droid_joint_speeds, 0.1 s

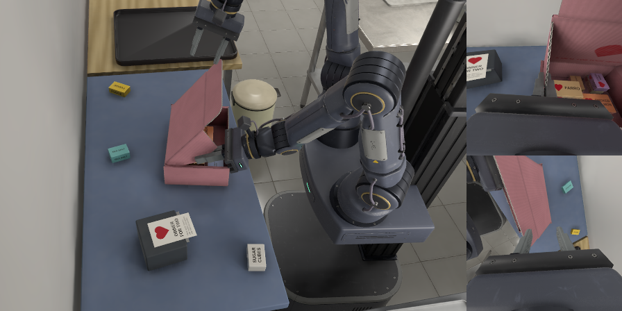R joints -38 19 -7 73 -22 81 -51, 484 -81 299, 30 4 -95, 94 -16 29, 50. L joints -32 28 -7 134 -144 50 149, 496 85 102, 92 -6 -39, -7 -100 -1, 2. Torso joints 306. Base. Camera 523 818 926, -10 -66 -74, -99 7 7

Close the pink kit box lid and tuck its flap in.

[-0.06, 0.54, 0.10, -0.38, 0.00, 0.17, -0.15, 0.55, 0.00, 0.00, 0.00, 0.00, 0.00, 0.00, 0.00, 1.00, 0.000, 0.000, 0.000, 0.00]
